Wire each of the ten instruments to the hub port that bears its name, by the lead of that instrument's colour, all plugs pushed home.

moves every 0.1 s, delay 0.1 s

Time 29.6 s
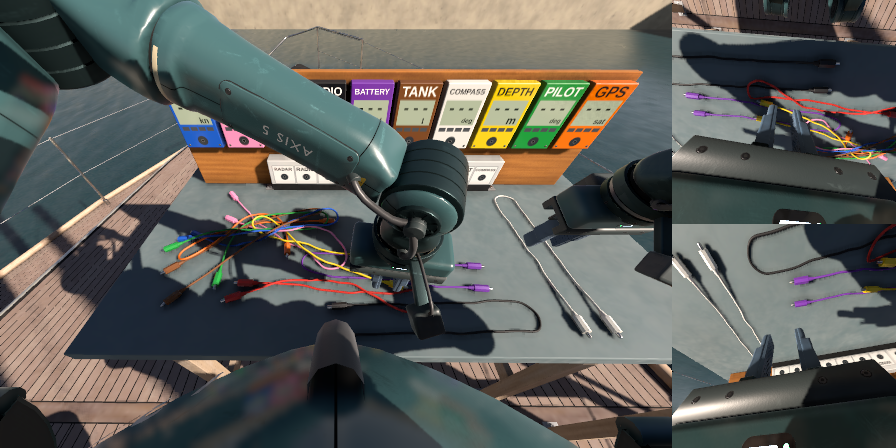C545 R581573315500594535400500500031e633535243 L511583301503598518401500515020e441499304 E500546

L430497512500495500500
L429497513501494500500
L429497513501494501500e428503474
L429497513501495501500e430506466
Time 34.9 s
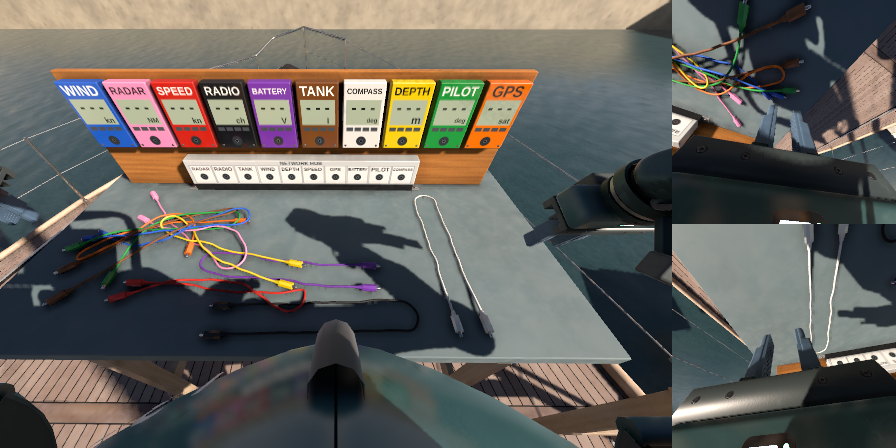C545 R581573315500594535400500500031e633535243 L357579330493597525403500475020e364535241 E500546

L500539497500499500500
L500532497
L500520499
L500509500
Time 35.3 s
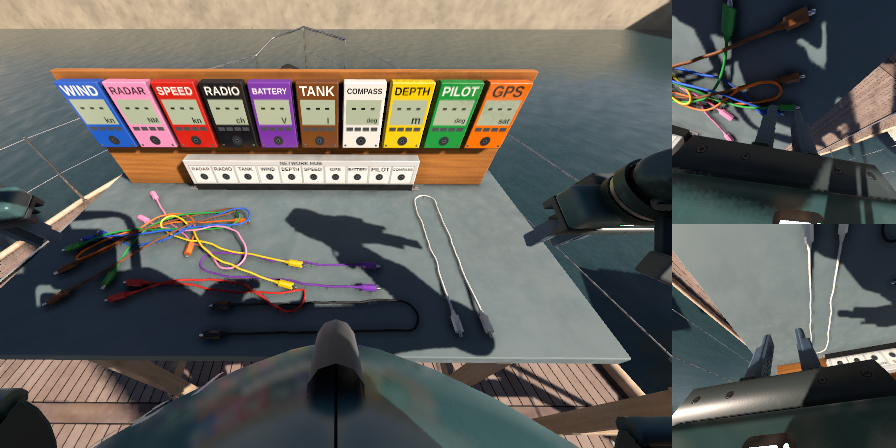C545 R581573315500594535400500500031e633535243 L357592329493597524403500474020e364536240 E500546

hold
hold
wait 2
L501510503500504500500
L502520506500507500500
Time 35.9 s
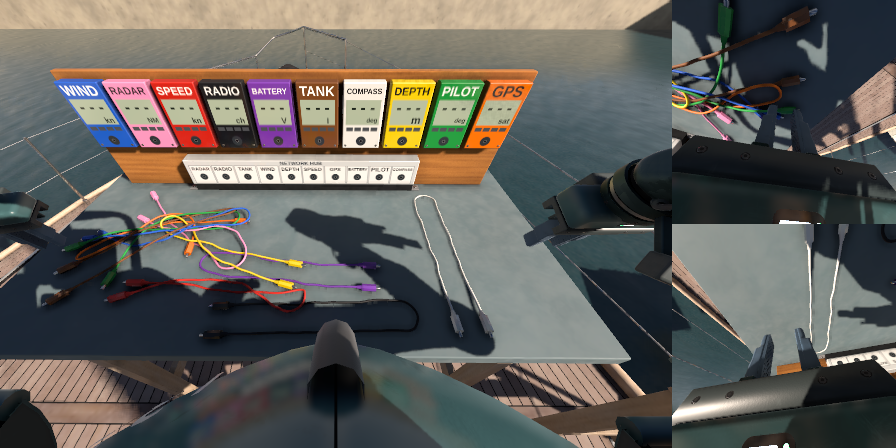C545 R581573315500594535400500500031e633535243 L357593329493597525403500474020e364536240 E500546

L501527507500508500500
L501526506500507500500
L501523504500505500500
L501518502
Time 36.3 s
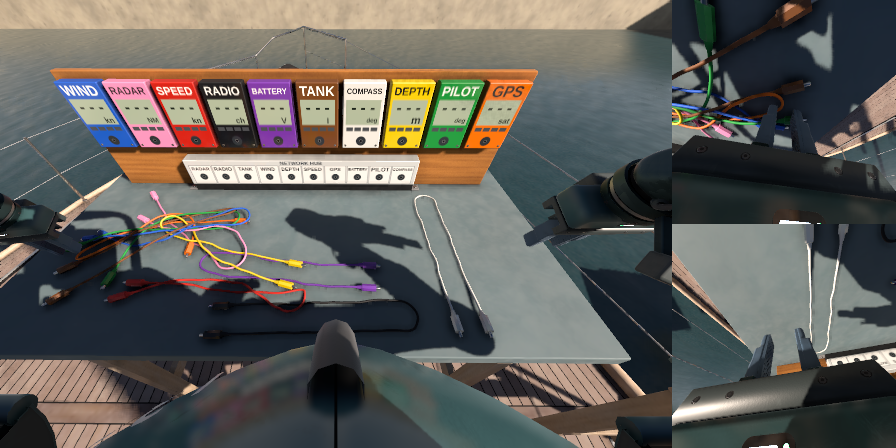C545 R581573315500594535400500500031e633535243 L358604332496597525401500485020e364536244 E500546

L500512501
L500507500
L500504500
hold
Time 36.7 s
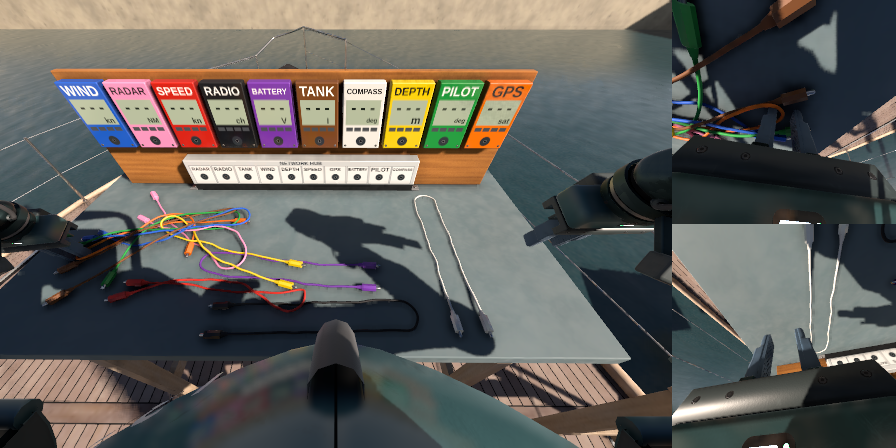C545 R581573315500594535400500500031e633535244 L358607332496597525401500486020e364536245 E500546

hold
hold
L500503500500500500480
hold
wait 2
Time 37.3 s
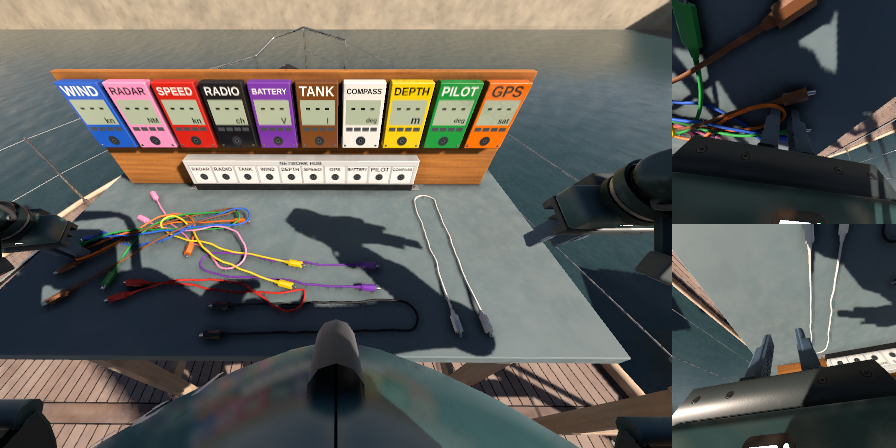C545 R581573315500594535400500500031e633535243 L358607332496597525401500486005e364536245 E500546

hold
hold
hold
hold
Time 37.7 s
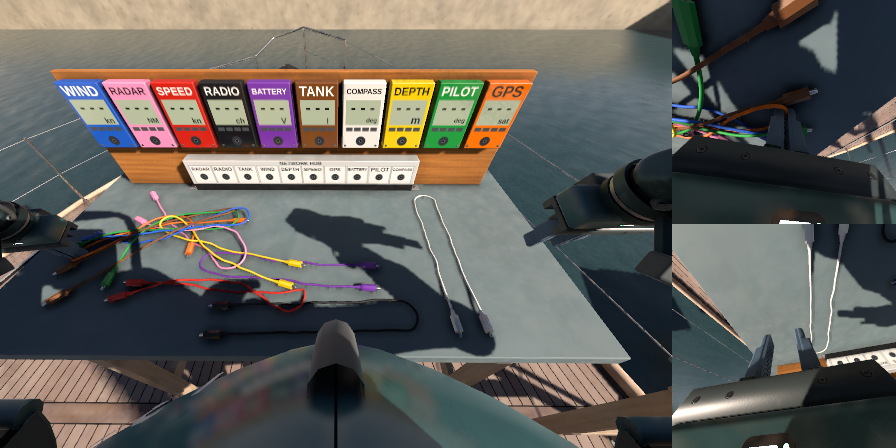C545 R581573315500594535400500500031e633535244 L358607332496597526401500486003e364536245 E500546

L499494499
L499482500
L500460501502500500500
L501444500505500501500
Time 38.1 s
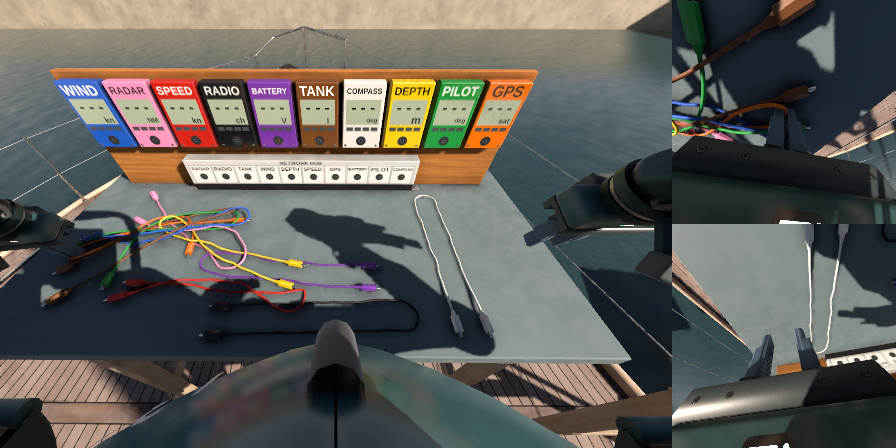C545 R581573315500594535400500500031e633535243 L358603332496597526401500486003e364536243 E500546

L501434500508500501500
L502432501509500501500
L503431502511500501500
L504432502513500502500
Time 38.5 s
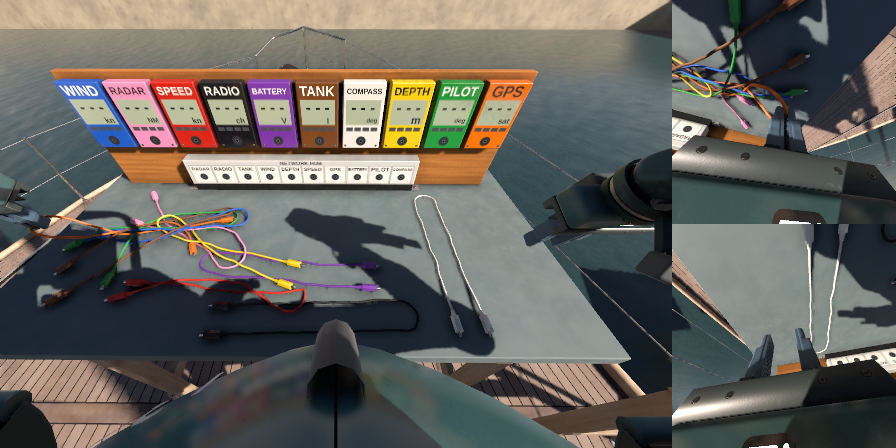C545 R581573315500594535400500500031e633535243 L358575332495593537401500486003e364537237 E500546

L504432502514500502500
L505432502515500502500
L507432503516500502500
L509432503516500503500
